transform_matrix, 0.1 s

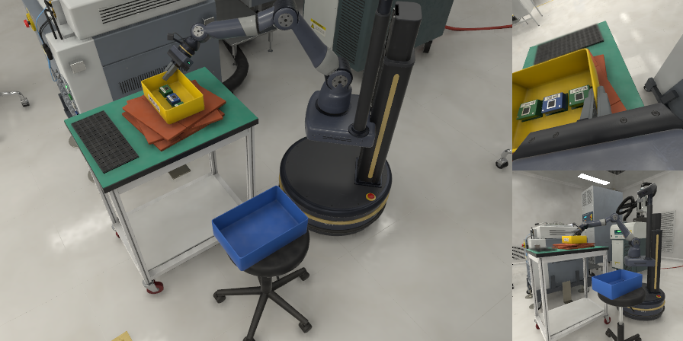R 740 245 912, 57 56 -60, 71 -70 1, 4. Camera 83 1623 1962, 14 -66 -74, -98 -19 -1
matrix: 0.419 0.711 0.565 0.740 0.434 -0.704 0.563 0.245 0.798 0.009 -0.603 0.912; gripper: 0.004

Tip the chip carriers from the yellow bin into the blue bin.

matrix: 0.420 0.710 0.565 0.737 0.426 -0.704 0.568 0.243 0.801 0.002 -0.598 0.936; gripper: 0.000
